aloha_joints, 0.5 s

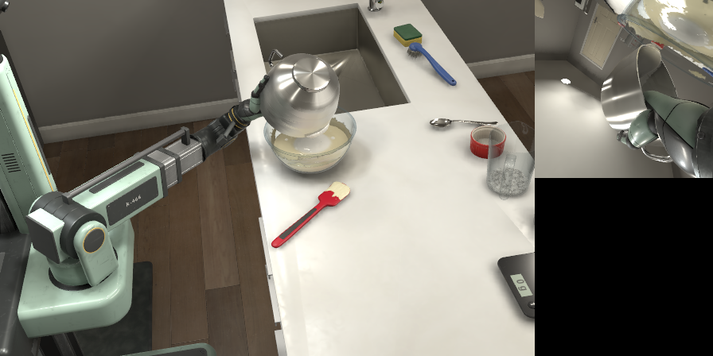R joints -44 83 39 70 -139 -72 -57, 553 304 263, 18 -9 98, 97 -16 -19, 1, tips 16 43 123, 23 58 125, 4 60 124, -12 60 119. Torso joints 543. Camera 452 -1147 1150, 4 77 -64, 99 -12 -9
[-0.776, 1.443, 0.039, 0.070, -2.419, -1.252, -0.996, 0.01, 0.016, 0.043, 0.123, 0.023, 0.058, 0.125, 0.004, 0.060, 0.124, -0.012, 0.060, 0.119, 0.543]

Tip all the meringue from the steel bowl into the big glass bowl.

[-0.770, 1.479, 0.039, 0.069, -2.431, -1.232, -1.010, 0.00, 0.015, 0.072, 0.107, 0.021, 0.041, 0.118, 0.005, 0.051, 0.120, -0.012, 0.057, 0.118, 0.543]
